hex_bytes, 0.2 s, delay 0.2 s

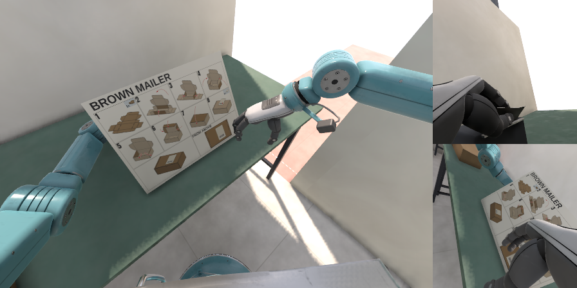R 107 358 292, 0 100 0, -97 0 22, 70, tips 15 4 124, 21 89 125, 4 89 126. L -273 424 544, 66 46 59, 13 71 -69, 0, tips 16 -45 120, 20 -55 123, 4 -55 123. Base. Camera 513, 0 80 60, 100 0 0

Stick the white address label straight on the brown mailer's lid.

80080080080080080046D800800800800800800800800800802803806800800800FFF7F583D81E8017CA8117FC7EC803800800800
